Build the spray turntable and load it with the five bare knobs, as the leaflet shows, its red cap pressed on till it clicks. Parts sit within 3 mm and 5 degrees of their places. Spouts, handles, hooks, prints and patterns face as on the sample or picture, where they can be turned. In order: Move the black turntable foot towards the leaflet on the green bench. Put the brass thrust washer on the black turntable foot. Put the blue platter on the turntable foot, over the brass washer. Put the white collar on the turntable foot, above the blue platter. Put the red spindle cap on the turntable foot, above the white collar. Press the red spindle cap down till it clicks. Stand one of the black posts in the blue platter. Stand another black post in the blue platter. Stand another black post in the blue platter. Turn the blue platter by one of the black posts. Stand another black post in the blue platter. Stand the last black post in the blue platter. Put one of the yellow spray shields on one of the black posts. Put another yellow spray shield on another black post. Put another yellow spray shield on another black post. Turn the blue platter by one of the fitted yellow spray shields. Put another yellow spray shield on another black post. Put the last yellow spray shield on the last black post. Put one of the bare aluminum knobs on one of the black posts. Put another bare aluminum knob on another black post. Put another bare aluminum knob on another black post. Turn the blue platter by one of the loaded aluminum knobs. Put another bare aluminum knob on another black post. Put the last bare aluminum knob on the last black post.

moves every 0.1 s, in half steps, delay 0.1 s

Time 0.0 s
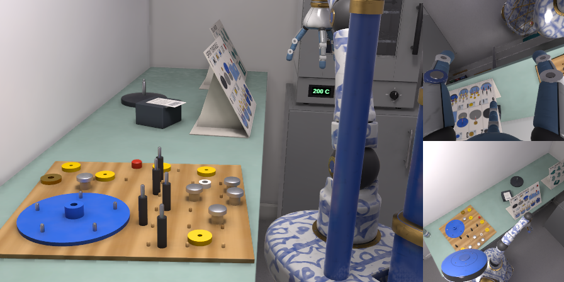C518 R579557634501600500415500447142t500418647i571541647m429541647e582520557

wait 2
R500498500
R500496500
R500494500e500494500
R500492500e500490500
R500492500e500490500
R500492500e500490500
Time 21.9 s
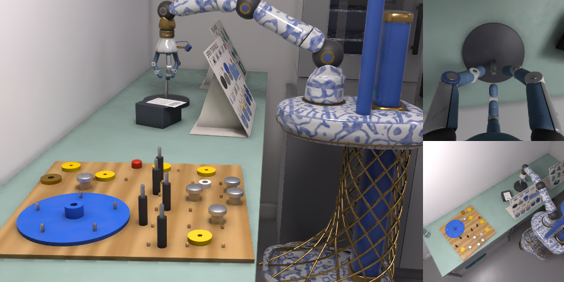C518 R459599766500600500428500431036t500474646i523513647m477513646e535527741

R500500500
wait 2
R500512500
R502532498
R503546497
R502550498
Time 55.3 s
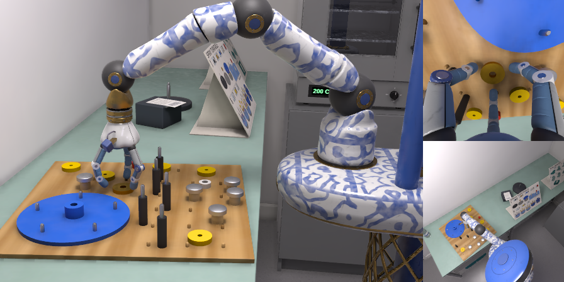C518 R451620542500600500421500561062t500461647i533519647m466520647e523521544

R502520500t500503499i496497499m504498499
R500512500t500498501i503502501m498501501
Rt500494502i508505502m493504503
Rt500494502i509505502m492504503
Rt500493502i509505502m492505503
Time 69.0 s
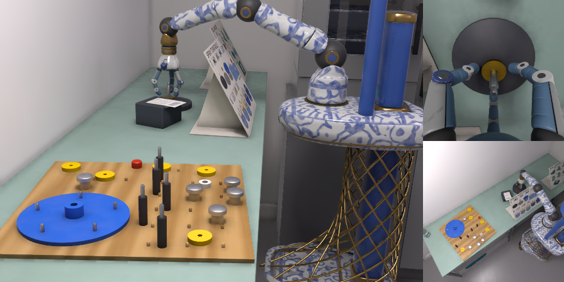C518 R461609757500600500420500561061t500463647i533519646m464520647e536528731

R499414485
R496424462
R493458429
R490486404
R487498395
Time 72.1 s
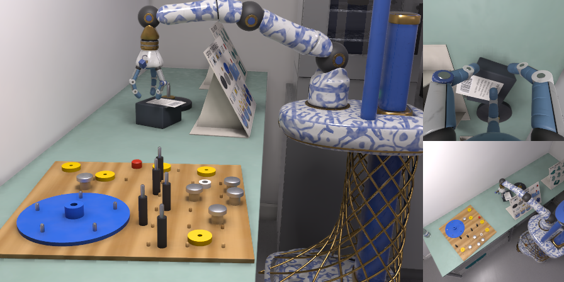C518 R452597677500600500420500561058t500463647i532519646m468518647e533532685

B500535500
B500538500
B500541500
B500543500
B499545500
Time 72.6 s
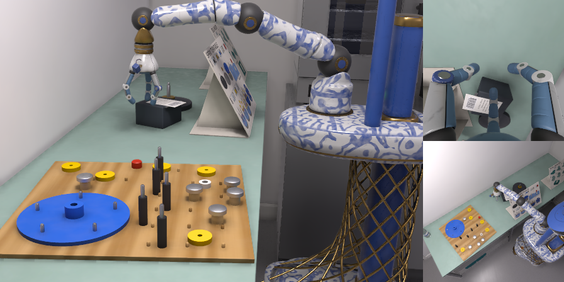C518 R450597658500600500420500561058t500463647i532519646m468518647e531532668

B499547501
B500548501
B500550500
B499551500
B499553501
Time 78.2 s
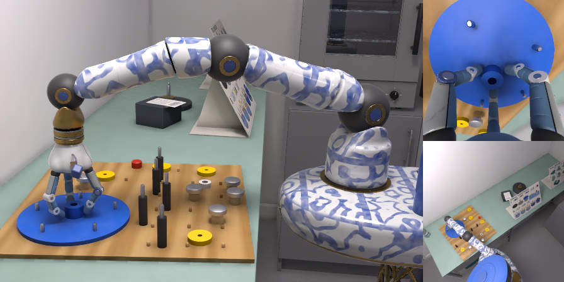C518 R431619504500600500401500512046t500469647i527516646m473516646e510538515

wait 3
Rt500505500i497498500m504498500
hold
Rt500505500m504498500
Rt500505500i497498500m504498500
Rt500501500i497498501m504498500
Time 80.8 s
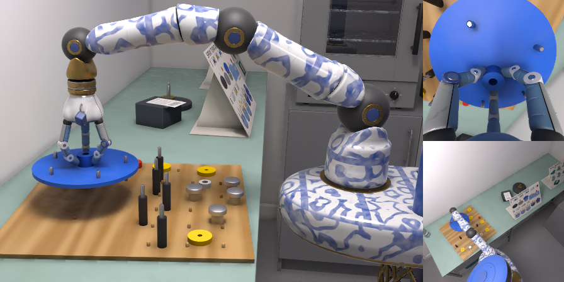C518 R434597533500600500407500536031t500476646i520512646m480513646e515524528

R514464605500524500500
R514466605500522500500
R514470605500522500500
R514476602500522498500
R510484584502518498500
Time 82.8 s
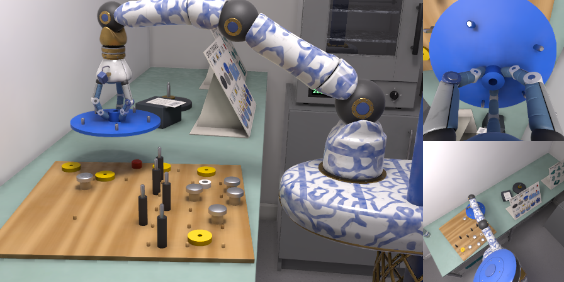C518 R441589585500600500420500560031t500476646i520512646m480512646e518524558

B501460500
B501456500
B500453500
B500450500
B500447500
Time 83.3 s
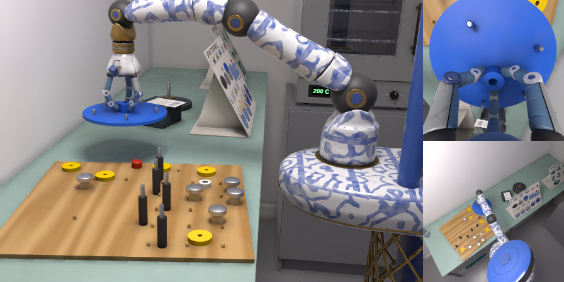C518 R444589611500600501420500560031t500476646i520512646m480512646e521524587

B500445500
B500443500
B500441500
Ri474483483m526480482 B500440500
B501439500
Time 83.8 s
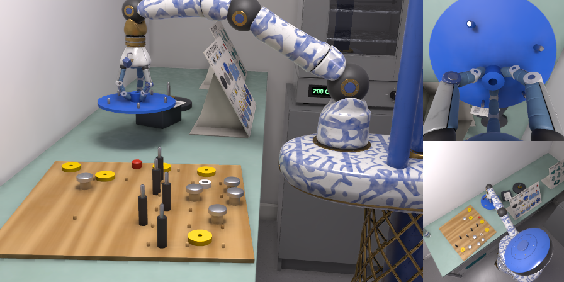C518 R447589640500600500420500560031t500476646i520512646m480512646e524524612

B501438500
B500437500
B500437500
B500437500
B500438500
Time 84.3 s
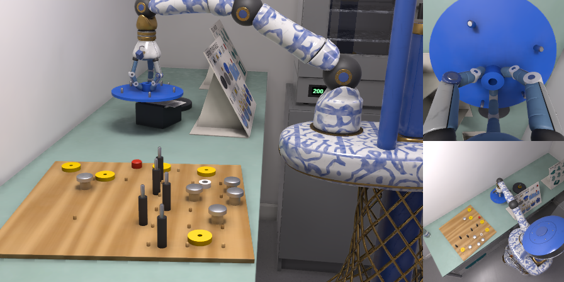C518 R451589674500600500420500560031t500476646i520512646m480512646e528524646

B500439500
B501440500
B501441499
B500443499
B500446500
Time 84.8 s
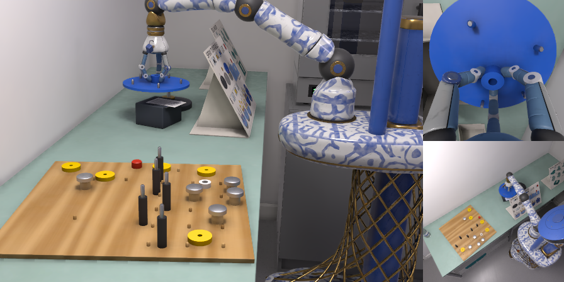C518 R455589708500600500420500560031t500476646i520512646m480512646e532524680

B500448501
B500451500
Ri475482483 B500454500
B500457500
B500460500
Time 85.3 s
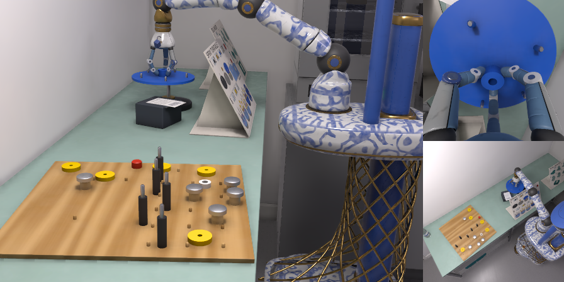C518 R458589735500600500420500560031t500476646i520511646m480512646e536524708

B501464500
B501469500
B500473500
B500477500
B500481500
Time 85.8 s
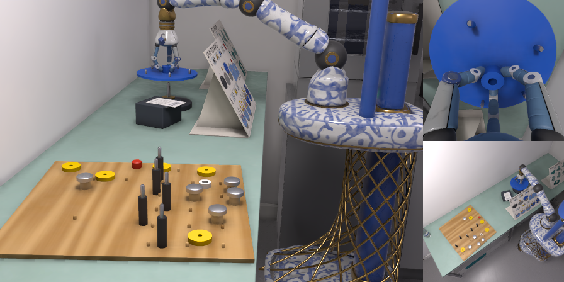C518 R460589753500600500420500560031t500476646i520511646m480512646e538524727

B500485500
B500489500
B500494500
hold
hold
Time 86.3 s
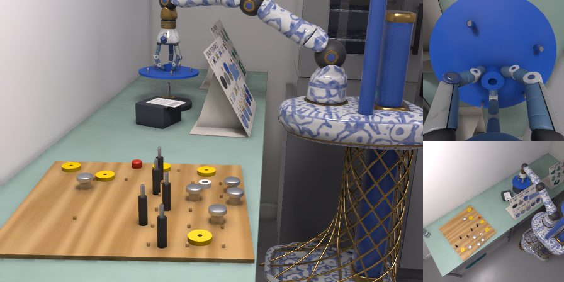C518 R461589759500600500420500560031t500476646i520511646m480512646e539524734

hold
hold
R501510494
R501526486
R501526488
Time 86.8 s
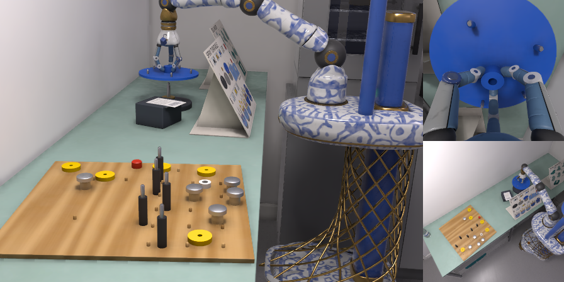C518 R461592758500600500420500560031t500476646i520511646m480512646e538523733

R501518496
R502510500
R500504500
R500500498
Ri476483484
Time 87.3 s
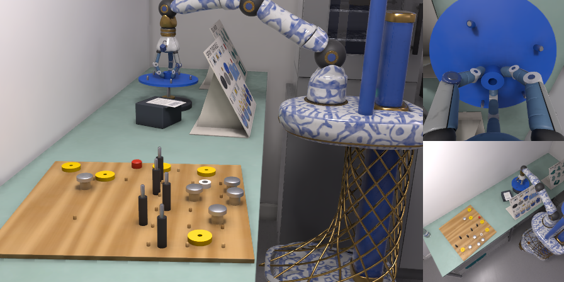C518 R461596757500600500420500560031t500476646i520511646m480512646e538524733

hold
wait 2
R502500500500502500500
R502506500
R502510500
R500510500
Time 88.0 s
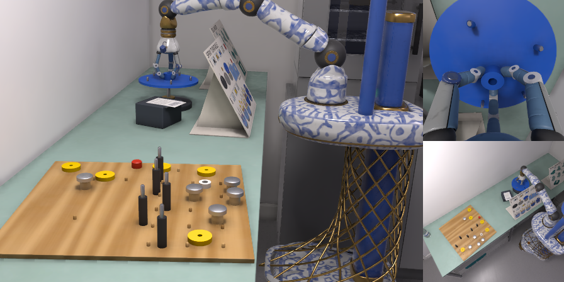C518 R461597757500600500421500561031t500476646i520511646m480512646e538524733

R500510500
R502510500
R502508500
R502506500
R500504500
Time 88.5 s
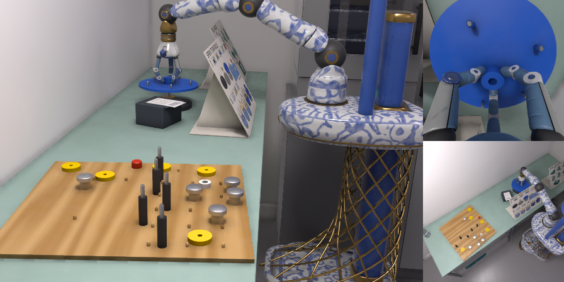C518 R461601757500600500421500561031t500476646i520511646m480512646e537525733

hold
hold
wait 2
R502502500
R502510500
R502516500
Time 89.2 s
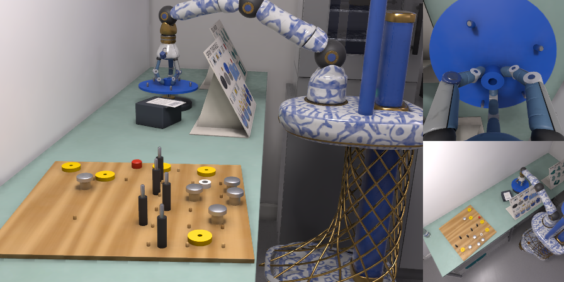C518 R461603757500600500421500561031t500476646i520511646m480512646e537525733

R502520500
R502522500
R500522500
R500520500
R502514500
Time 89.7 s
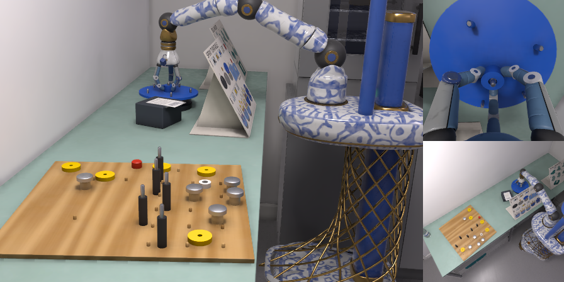C518 R461610757500600500421500561031t500475646i520511646m480512646e536528733

R502506500
hold
hold
hold
hold
R500500500t500513495i487491494m514489493
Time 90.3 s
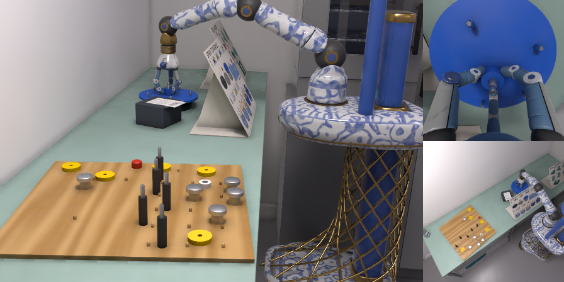C518 R461612757500600500421500561031t500475646i520511646m480512646e536528733

Rt500499500i499500500m501500500
Ri501500500m499500500
Rt500499500i501501500m499501500
Rt500499500i501501500m499501500
Rt500498500i502501500m498501500
Rt500495500i505503500m495503500
Rm495502500
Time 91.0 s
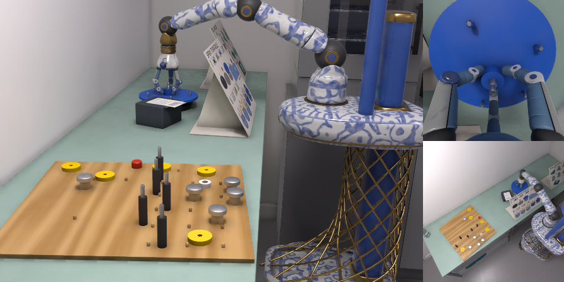C518 R461612757500600500421500561040t500471647i524513647m476514647e536528733

hold
hold
R502492500
R502478500
R500458500
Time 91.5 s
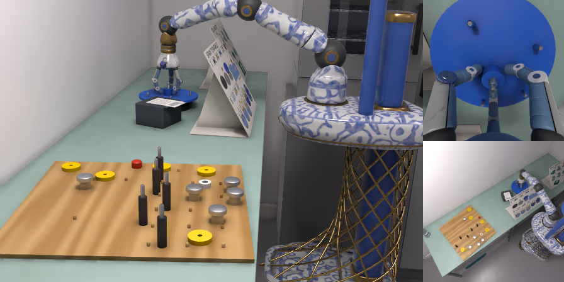C518 R461610757500600500421500561047t500468647i527515647m473516647e536527733

R500436498
R503432478
R504442444
R505462413
R507486395
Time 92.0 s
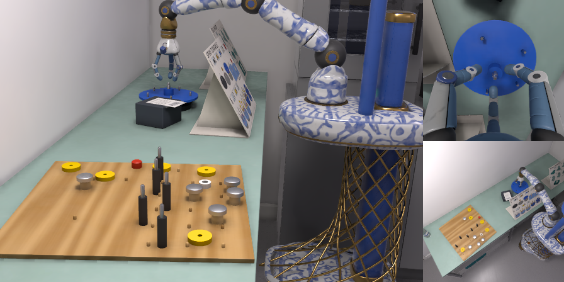C518 R462595746500600501421499561047t500468647i527515647m473516647e540520727

R506500391
R506504389
R506506389
R508506389
R508504389498498500500
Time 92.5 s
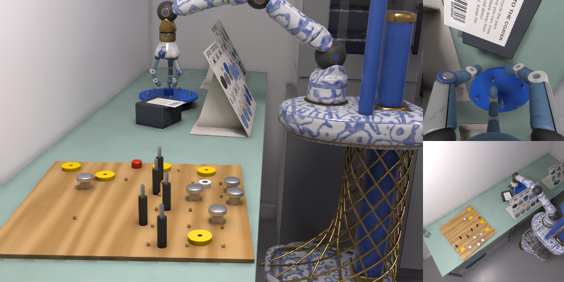C518 R464596718500600501421499561047t500468647i527515647m473516647e543516715

R506504389
R506506389
R506506389
R506506389
R508506391
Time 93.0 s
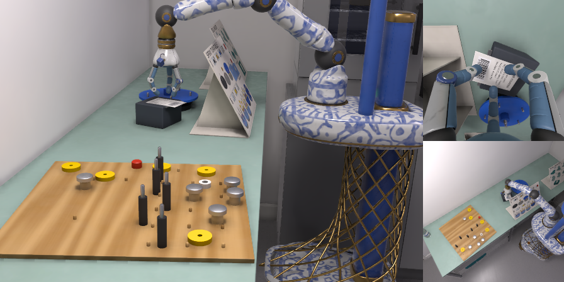C518 R466598684500600501420500560047t500468647i527515647m473516647e544519699

R508506391
R508508389
R512510390
R521510394
R538510400
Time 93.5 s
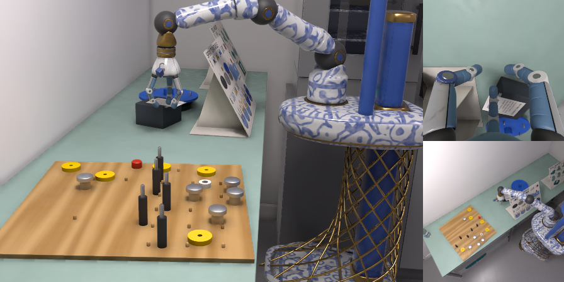C518 R469600657500600501420499560047t500468647i527515647m473516647e544527688

R557512408
R568510415
R571510417
R575510420e544484457
R577510421
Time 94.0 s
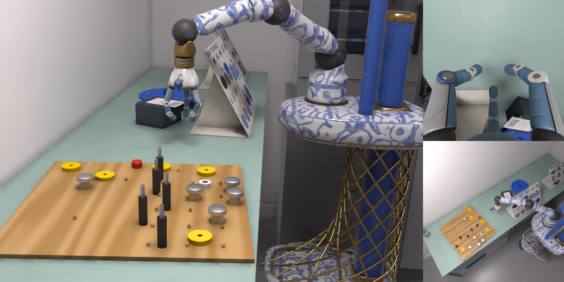C518 R486603632499600501420499560047t500468647i527515647m473516647e552525676

R575510420
R573512422
R565510430
R550506448
R532504468
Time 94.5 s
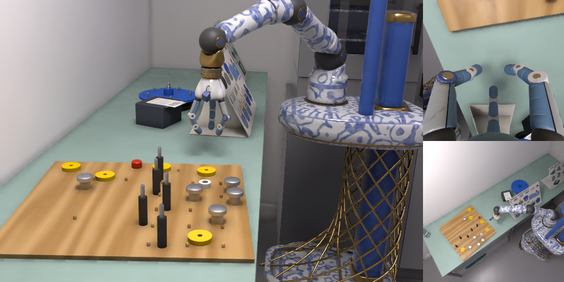C518 R505606612499600501420499560047t500468647i527515647m473516647e563524666

R511502486498498498500
hold
R500498502
hold
hold
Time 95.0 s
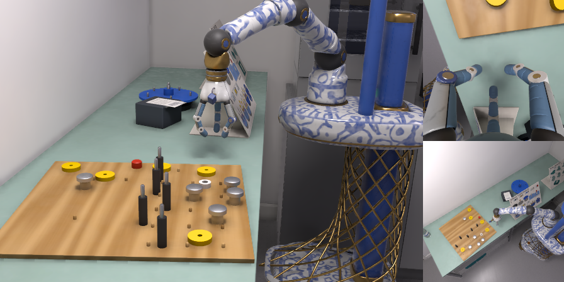C518 R508606609500600500420500560047t500468647i527515647m473516647e565525664

B500502500
B500506500
B500513500
B500520500
B499526500
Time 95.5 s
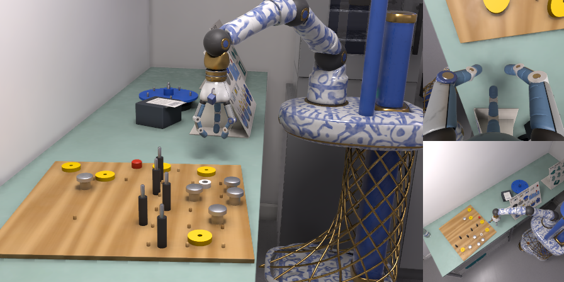C518 R507606604500600500420500560047t500468647i527515647m473516647e564525659

B499531500
B499536500
B500539500
B500541500
B499542500
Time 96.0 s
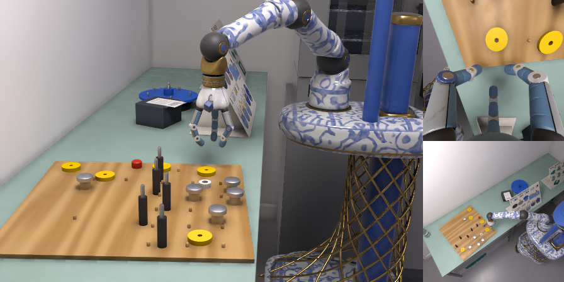C518 R506606586500600500420500560047t500468647i527515647m473516647e563525643

B499542499
B499541499
B500539500
B500535500
B499531500
